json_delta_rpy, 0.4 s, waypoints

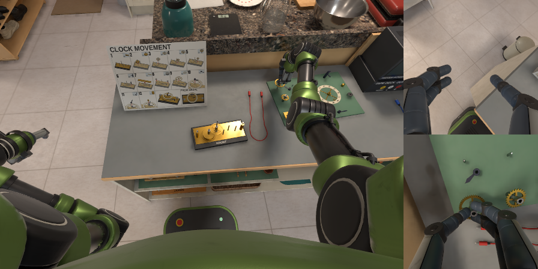R 749 -455 70, 0 -1 -100, -100 -1 0, 0, tips 0 -8 146, 12 8 147, -12 6 147. L 389 535 236, 39 38 -84, 70 -71 0, 67, tips 0 43 145, 12 -41 147, -12 -41 147. Base. Camera 97 -5 822, 44 -3 -90, -7 -100 0

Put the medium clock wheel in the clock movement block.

{"right": {"position": {"x": -0.7, "y": 0.3, "z": 17.0}, "rotation": {"roll": 0.0, "pitch": 0.1, "yaw": 0.0}, "thumb": {"thumb_x": 0.0, "thumb_y": 4.7, "thumb_z": -2.3}, "index": {"index_x": 0.0, "index_y": -4.2, "index_z": -1.6}, "middle": {"middle_x": 0.0, "middle_y": -4.1, "middle_z": -2.5}}, "left": {"position": {"x": -0.1, "y": 0.1, "z": 0.0}, "thumb": {"thumb_x": 0.0, "thumb_y": -0.2, "thumb_z": 0.0}, "index": {"index_x": 0.0, "index_y": 0.3, "index_z": 0.0}, "middle": {"middle_x": 0.0, "middle_y": -0.2, "middle_z": -0.2}}, "base": {"forward": 0.0, "left": -0.1, "turn_left": 0.0}}
